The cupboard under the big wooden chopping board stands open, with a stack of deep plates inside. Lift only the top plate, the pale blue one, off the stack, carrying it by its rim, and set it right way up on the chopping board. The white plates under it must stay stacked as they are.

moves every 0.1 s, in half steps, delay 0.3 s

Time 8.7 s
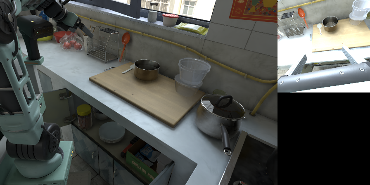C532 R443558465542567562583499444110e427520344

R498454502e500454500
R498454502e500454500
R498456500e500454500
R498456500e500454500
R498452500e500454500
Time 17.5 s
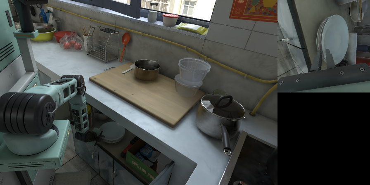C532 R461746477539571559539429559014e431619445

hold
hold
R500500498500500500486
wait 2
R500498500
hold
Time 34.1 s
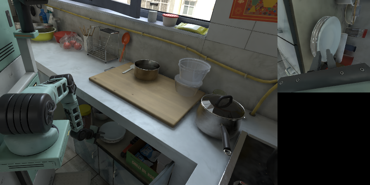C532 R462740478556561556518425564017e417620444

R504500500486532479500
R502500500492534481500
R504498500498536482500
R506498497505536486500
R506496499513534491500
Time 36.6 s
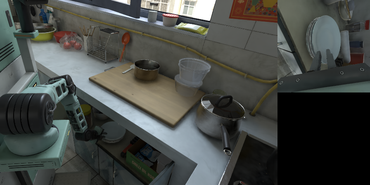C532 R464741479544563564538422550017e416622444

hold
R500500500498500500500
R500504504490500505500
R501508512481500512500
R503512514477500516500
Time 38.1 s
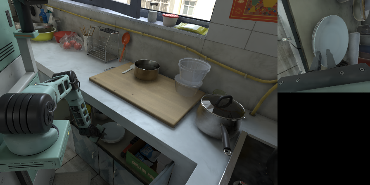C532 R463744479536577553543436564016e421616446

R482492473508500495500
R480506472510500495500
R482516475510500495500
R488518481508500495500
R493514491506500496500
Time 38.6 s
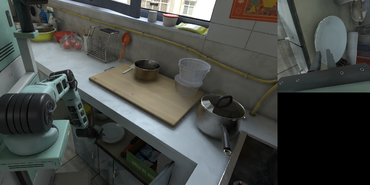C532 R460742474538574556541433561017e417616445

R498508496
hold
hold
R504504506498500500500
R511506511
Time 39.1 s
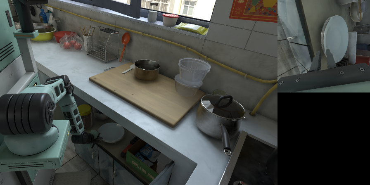C532 R458745471540570559539428558017e414622443

R513506517498500502500
R514502519
R509500513
R505498508
R500498504
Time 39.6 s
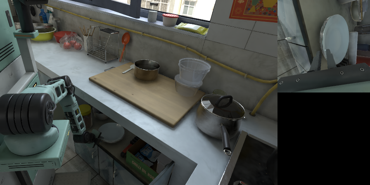C532 R460746474540571559540429559017e416622444

hold
R500500500
R500500500500500500483
hold
hold
hold
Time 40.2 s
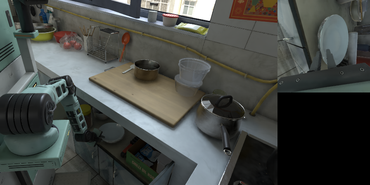C532 R461746475539571559540429559017e417622444

hold
R500496500
R500490502500500500500
R505482508502500498500
R507478513
R512476519504500498500
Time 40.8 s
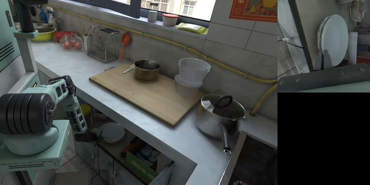C532 R461746475540571559540429558004e417622444

R514474523
R511478517504500498500
R507484513504500498514
R504492506
hold
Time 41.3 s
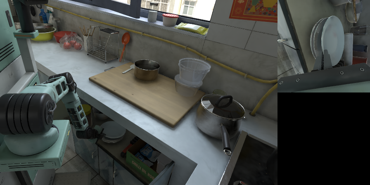C532 R463741480540569560539428557003e418618445

hold
hold
hold
hold
hold
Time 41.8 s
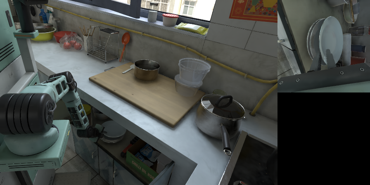C532 R464740480541568561538427557018e418617445

R498498500500500496500
R498498500499496492500
R498498500499494486500
R498498500496494482500e475514492
R498500500496496478500e483512493
R498500500496498478500e492510495
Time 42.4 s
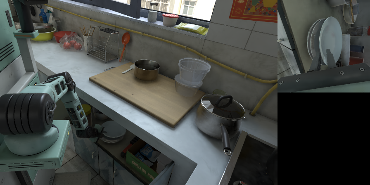C532 R464740480543566561533425558018e415619444

R500500500494500478500e498512496
R500500500492504479500e494508497
R500500502490508479500e494508497
R498502500488510481500e500506498
R500500502489512483500
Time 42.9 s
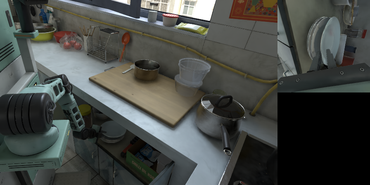C532 R464740480552561559520423561018e413621443

R502500502489514483500e498508496
R502500502489516485500
R502500502489518485500
R502500502491520487500
R502500502493522487500
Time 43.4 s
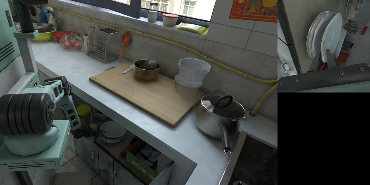C532 R464740481568557546515428567018e412623442

R502500500495526486500
R502500500497528486500
R502498502501528488500
R504498502507530489500
R502498500513530493500
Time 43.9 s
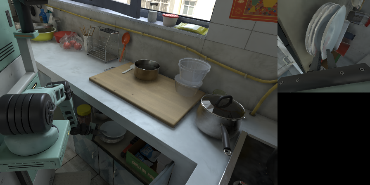C532 R464741481582551527521430568018e415629440

R502498498522526496500
R502496498528520502500
R502498498533512507500
R502498500533504511500
R502500500533494515500
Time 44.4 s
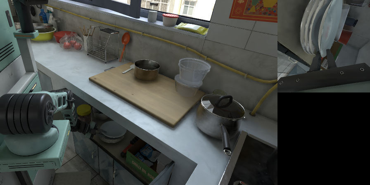C532 R465741481589545513532421552018e417637437

R502502500530486520500
R502502500526480522500e479456516
R504500500522478522500e487462513
R502500500518476523500e503468514
R502500502514472521500
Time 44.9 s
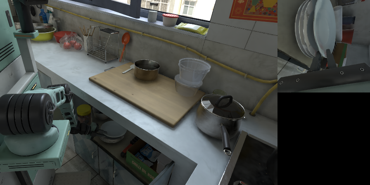C532 R466741481580551530542415532018e413629440

R502500502512468519500e509484507
R502500502507466515500
R502500504505464512500
R501500506501462506500
R500500504496462500500
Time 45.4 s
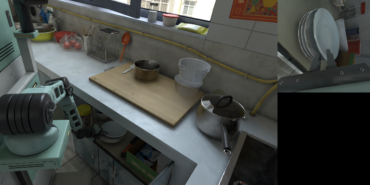C532 R466741481560559554548419534018e414623443

R498498504494468497500
R498498502491474493500
R498498502493482493500
hold
R500498500500498498500
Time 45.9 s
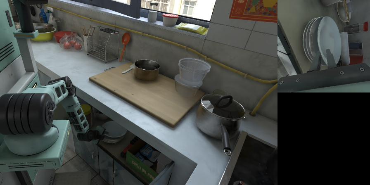C532 R466741482542562566537421550018e417624443

hold
hold
Re510496503
Re525494506
Re539488509
R498498500500500498500e535490507
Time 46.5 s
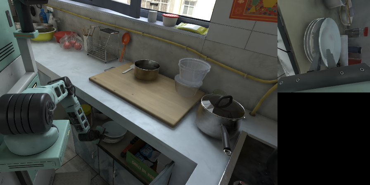C532 R466741482541562567533421552018e417624443

R498498502495496492500e512496503
R498498500491494485500
R496498500488496479500
R496500500486500477500e474502496
R498500500484504475500
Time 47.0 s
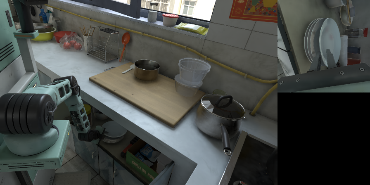C532 R466741482543562566528422555018e421622444

R500498502482510475500
R498500502482514473500e471506492
R498500502482520473500e490508495
R500500500482524475500
R500498500484528479500
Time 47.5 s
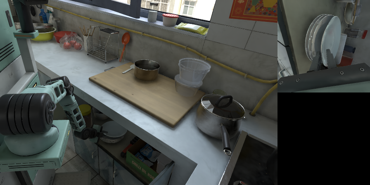C532 R466741482558560555515426565018e413623443

R502500500488530481500
R504500500492534483500
R502498500499536484500
R502496498505536488500
R502496498513532491500
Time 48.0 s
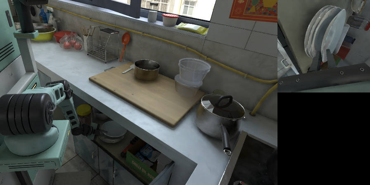C532 R466742483579553531519431569018e415629441

R502496498522528496500
R502496498528520504500
R502498498533512509500
R500498500535502513500
R500502500534496517500
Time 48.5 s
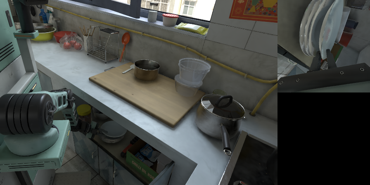C532 R466741482587547515533422553018e417637437

R500500500530488520500
R502500500524484522500e481462514
R502500502520478522500e493464513
R502500502518474523500e505470512
R502502500514470521500
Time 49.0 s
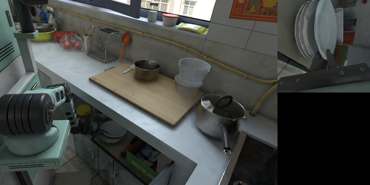C532 R467742482578553532543416534018e413629440

R500502502510468519500
R500502504505466516500
R500500504503464510500
R498500504498462502500
R496500502494464497500
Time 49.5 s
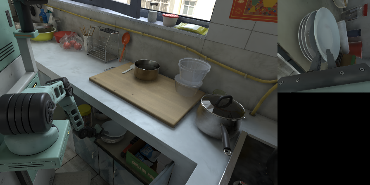C532 R467742483557561555548421537018e414624442

R496502500491472493500
R498502500493480493500
R498502500496490494500
hold
hold
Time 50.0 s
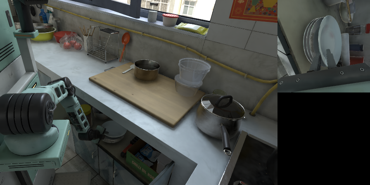C532 R467743483543563565536422551018e416624443

R500496500500500500482
hold
R500498500
hold
hold
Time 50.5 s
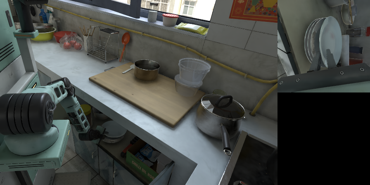C532 R467743483542563565534422554018e416625442

hold
hold
hold
R500502500506502499500
R500508500510504499500
R500512498512506501500
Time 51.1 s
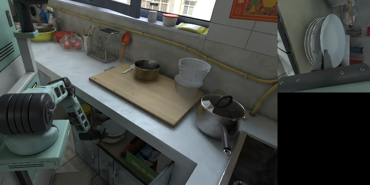C532 R467743483541564565534423554004e416625442

R496510498510504501500
R495508492
R491504491
R489500487
R487498485
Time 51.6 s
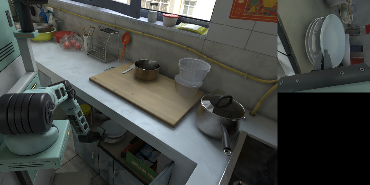C532 R466746483543560567536420548004e416629441

R487496487
R489494489
R493490493
R496482494
R495472492
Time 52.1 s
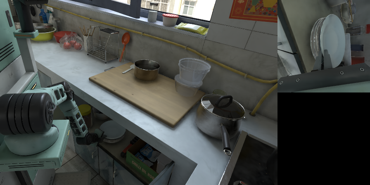C532 R464746480543560567536420548004e415629440

R493464491
R493460487e503464516
R491460489e518460519
R493464489e515466515
R493470493
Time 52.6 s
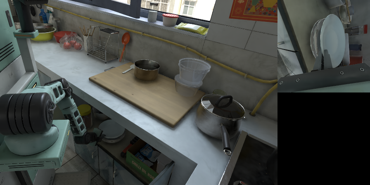C532 R462741478543560567537420548004e412623443

R496482494
hold
hold
R505492492504504498500
R510484481504510498500
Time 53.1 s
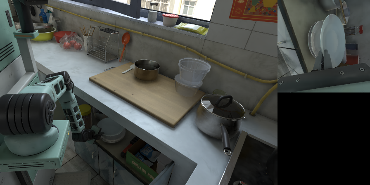C532 R461734475543560567537420548004e414617445

R517474468504514498500
R523468458502518500500
R527460443502524500500
R530454431502530500500
R533448417502534498500
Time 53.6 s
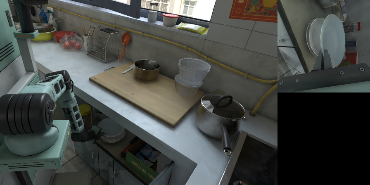C532 R463731471548559565539419544004e414614446

R534444407502536498500
R530442401502538498500
R525444397500540498500
R521444394500540498500
R517446392502538498500
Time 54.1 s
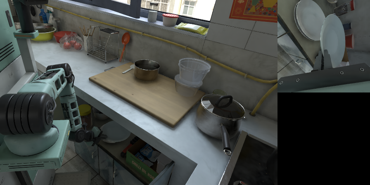C532 R471719452563559550550420532004e417604448

R511448393502538498500
R505450393502540498500
R501448398500540498500
R498446402500538498500
R494444410500538498500
